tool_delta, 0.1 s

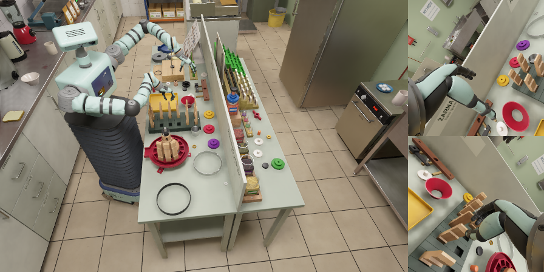R -239 1016 1268, 0 100 0, 99 0 10, 22, tips 13 22 105, 18 57 105, 3 57 105. L -110 878 1391, 0 100 0, -97 0 24, 81, tips 13 10 103, 18 -89 104, 3 -90 105. Base. Camera 1221, 0 74 67, 100 0 0

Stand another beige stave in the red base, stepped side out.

R501499502500501500501t500501500i500500500m500500500 L501500500500500500500 B500500500
